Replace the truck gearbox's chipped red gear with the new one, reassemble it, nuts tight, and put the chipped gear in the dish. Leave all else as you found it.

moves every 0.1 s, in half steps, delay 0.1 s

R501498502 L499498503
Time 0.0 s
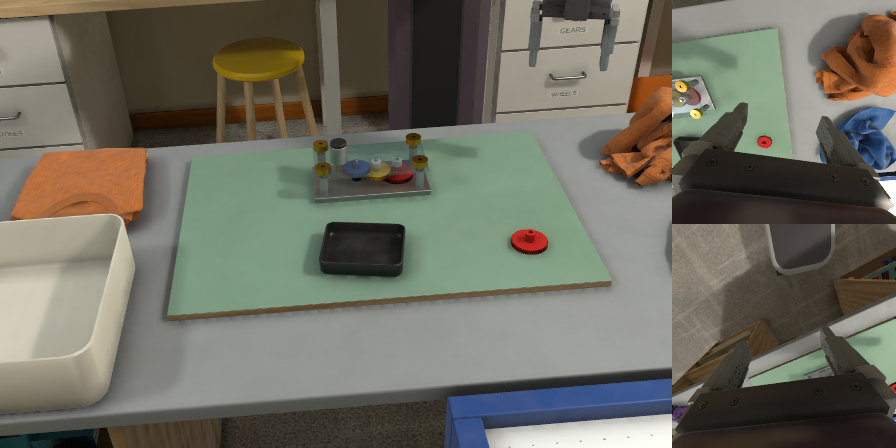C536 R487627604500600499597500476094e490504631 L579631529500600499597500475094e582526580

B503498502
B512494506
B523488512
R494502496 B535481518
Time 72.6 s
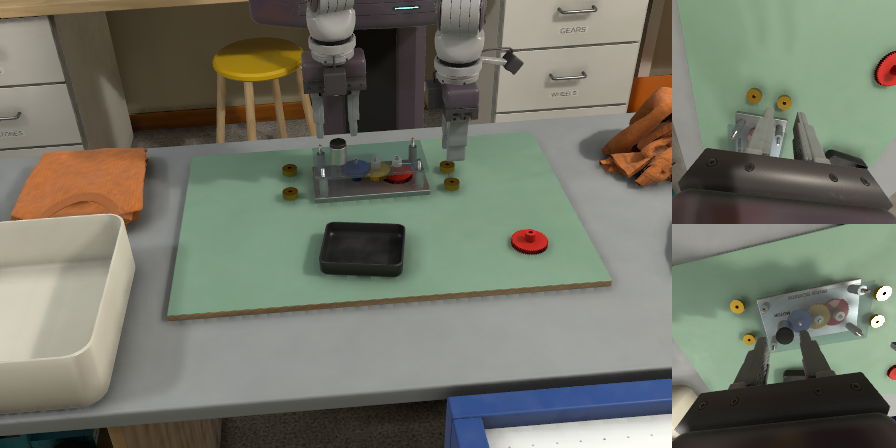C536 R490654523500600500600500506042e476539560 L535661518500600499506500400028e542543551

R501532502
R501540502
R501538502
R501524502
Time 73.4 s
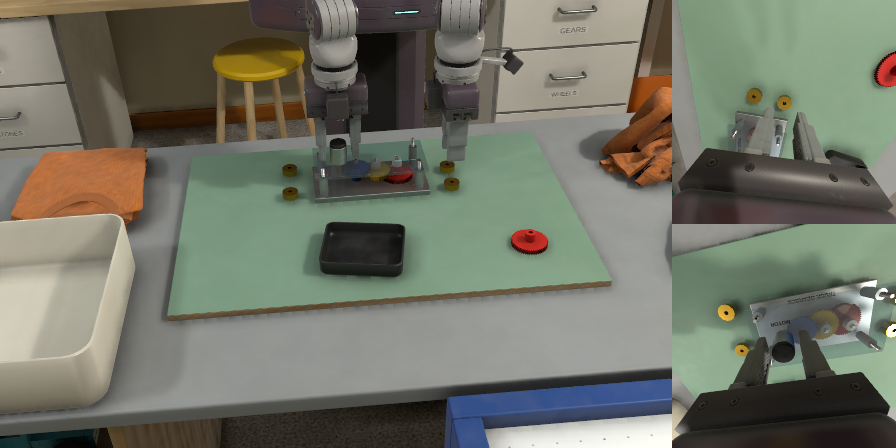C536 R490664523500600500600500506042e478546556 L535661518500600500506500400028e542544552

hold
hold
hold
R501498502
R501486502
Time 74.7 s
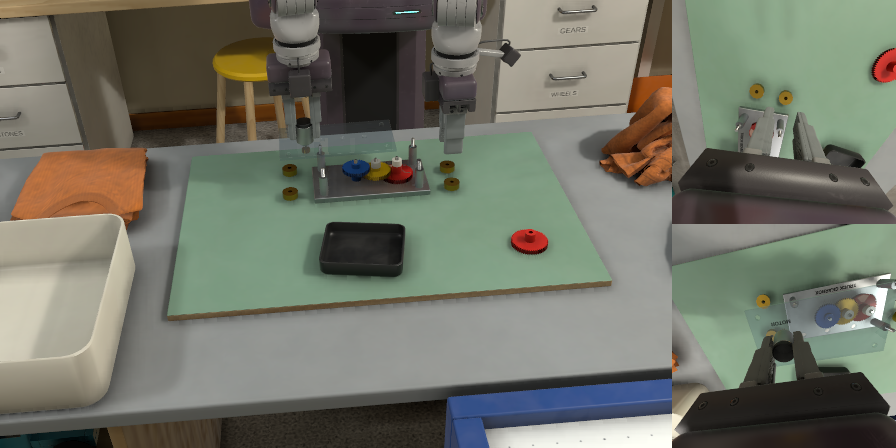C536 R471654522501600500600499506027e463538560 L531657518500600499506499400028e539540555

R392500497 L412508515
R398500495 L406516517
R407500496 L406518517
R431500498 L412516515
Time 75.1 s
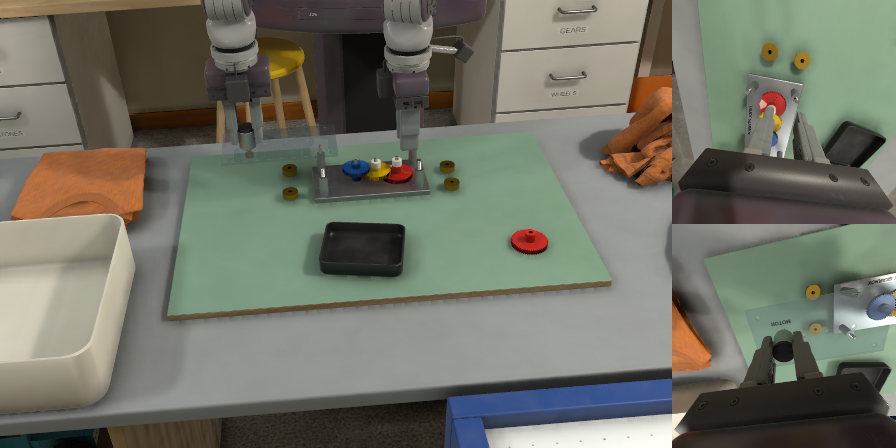C536 R448654521501600500600499506027e451539560 L512658522500600500506500400028e527543556

R457498499 L422514514
R481498501 L445510512
L467506508
L484502504
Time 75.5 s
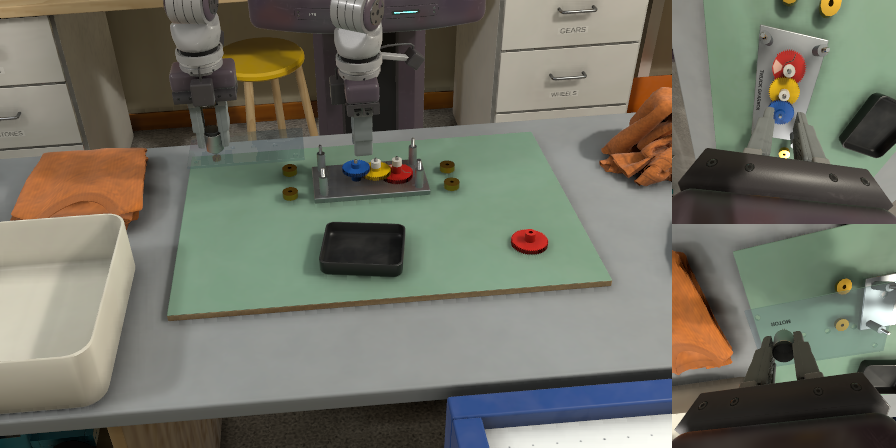C536 R440655521500600500600500506027e448539559 L497661524500600500506500400028e519547557

R503496501
hold
hold
hold
hold
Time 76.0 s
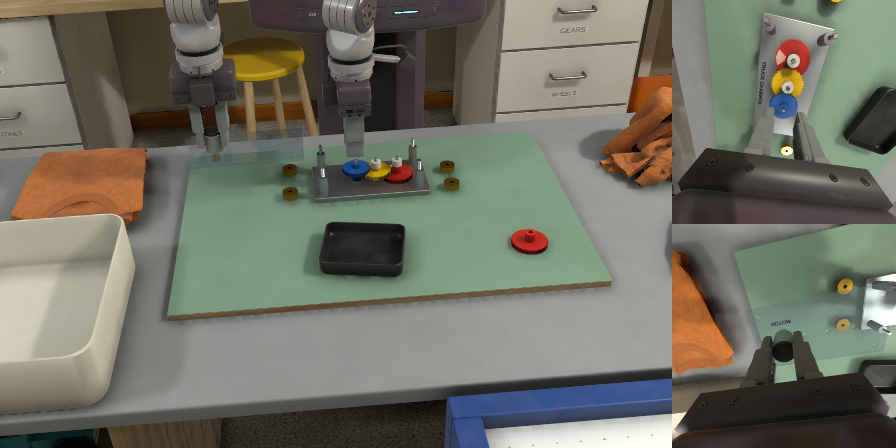C536 R440654520500600500600500506027e448539559 L495661524499600500506500400028e519547557

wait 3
L503514503
R503496501 L501530504
L501536504
L501532504
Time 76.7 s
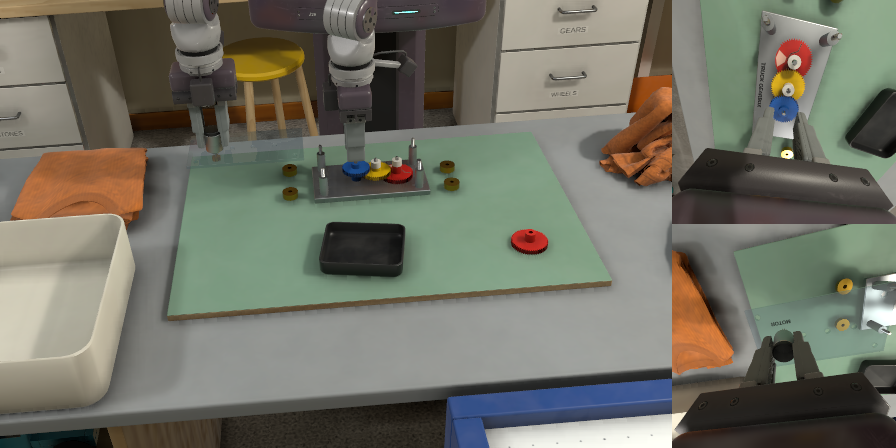C536 R440654520500600500600500506027e448539559 L495666525499600500506500400028e518551555

L503520501
L503506501
hold
hold
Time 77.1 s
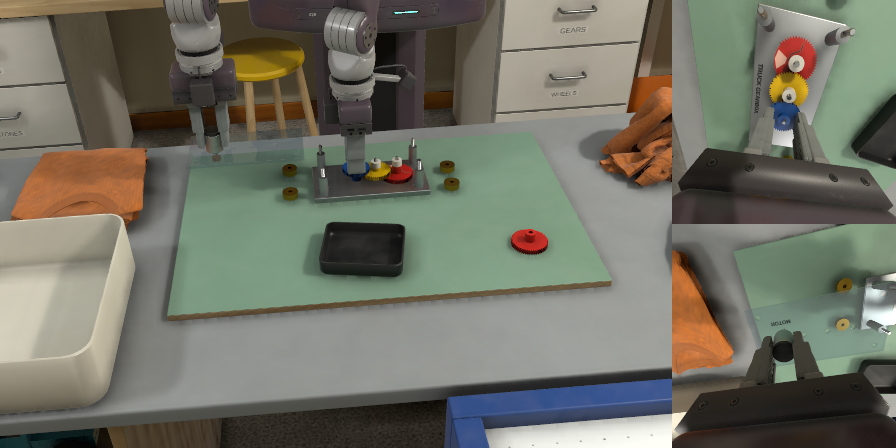C536 R440654520500600500600500506027e448539559 L496670525499600500506500400028e517553554

L501498502498500501482
hold
hold
hold
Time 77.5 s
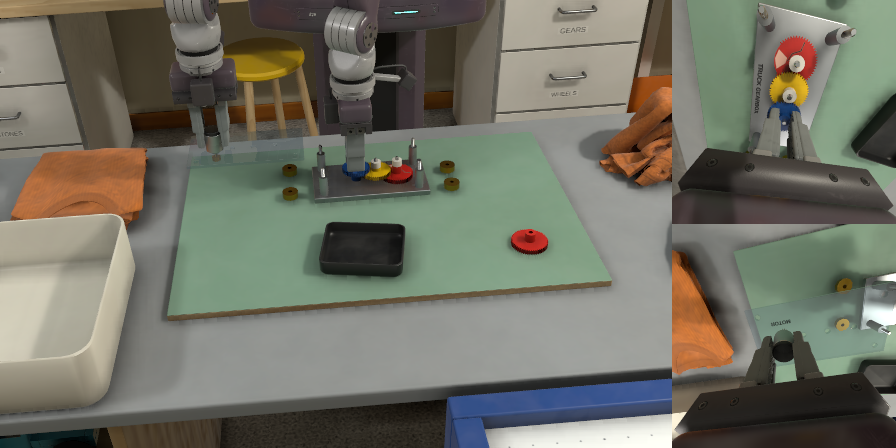C536 R440654520500600500600500506027e448539559 L495670525499600499506499400015e517553554

L501496502
L501486502
L503470501
L503450501
L500440506
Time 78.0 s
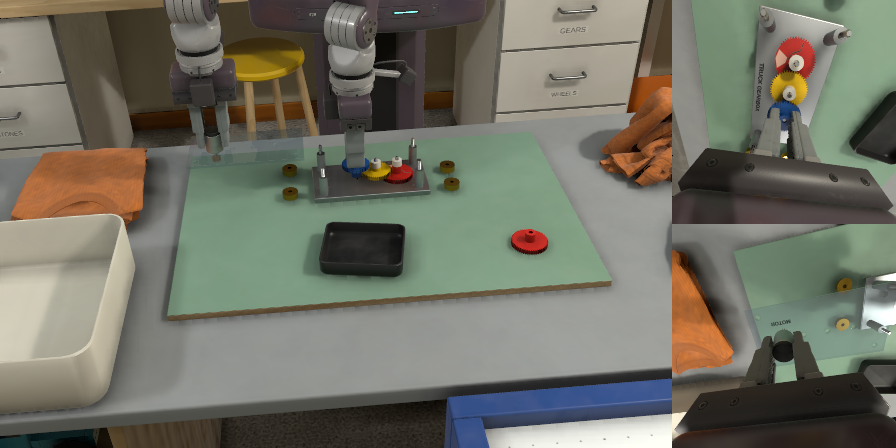C536 R440654520500600500600500506027e448539559 L496665525499600499506499400015e518548557

L497450531
L490470559
L485502580
L485534587502500499500
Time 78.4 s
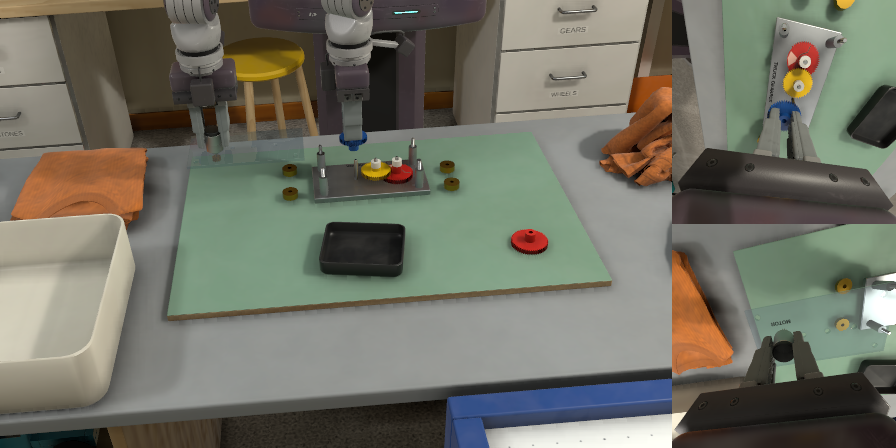C536 R440654520500600500600500506027e448539559 L494657533499600498506498400015e518542565

L489556574
L491564552
L496554529
L499536513
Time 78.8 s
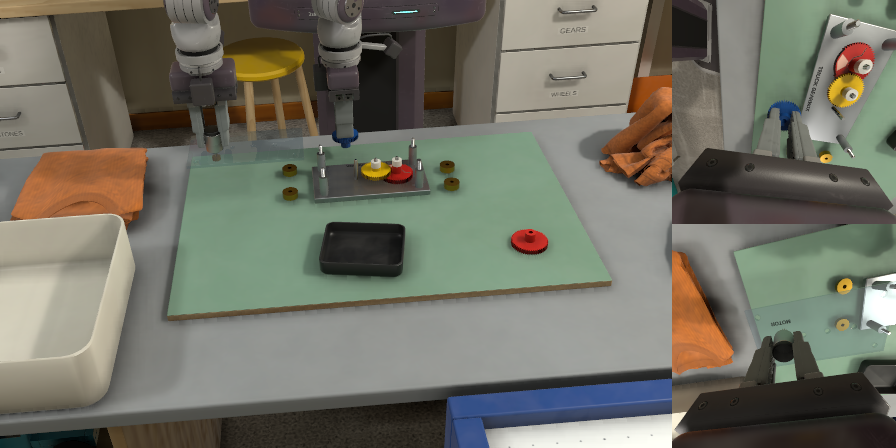C536 R440654520500600500600500506027e448539559 L491669547500600500506500400015e511549566

L501518504
hold
L503500501
hold
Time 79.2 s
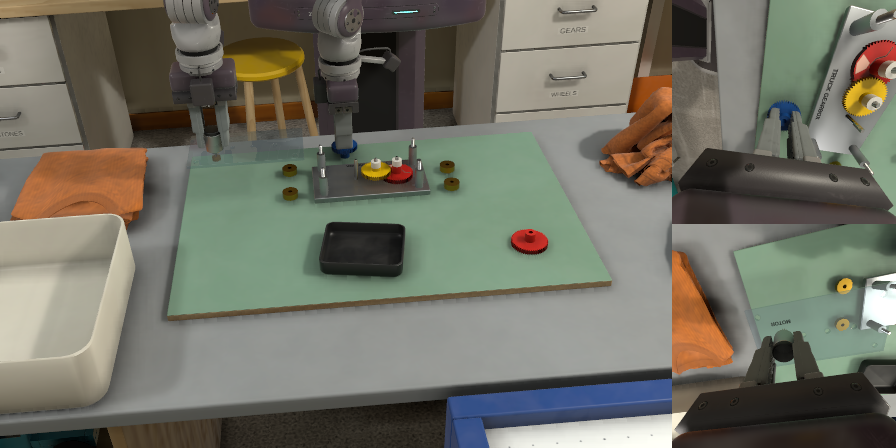C536 R440654521500600500600500506027e448539559 L491672547499600500506500400015e510550565

L503500501499500498513
hold
hold
hold
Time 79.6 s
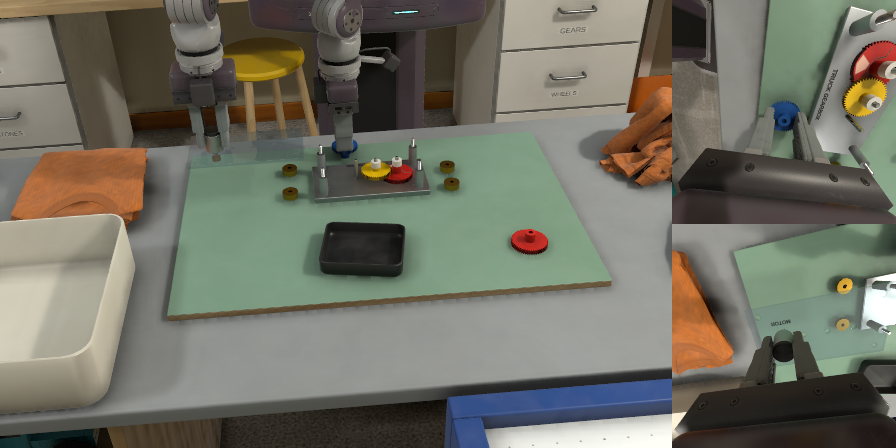C536 R440654520500600500600500506027e448539559 L491672547500600499506499400028e510550565

L503496501
L502484499
L506468493
L522458466
L537456439
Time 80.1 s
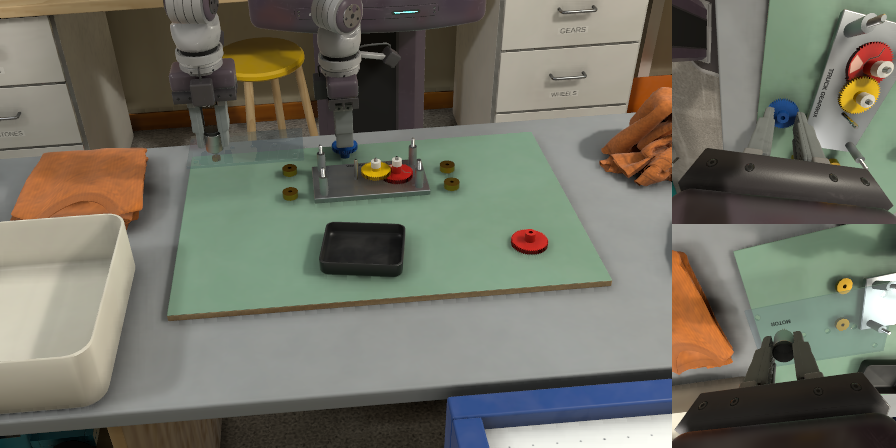C536 R440654520500600500600500506027e448539559 L492668546500600499506499400028e514546565

L549468420
R503498501 L551480417500500500500
L540488434
L525492459
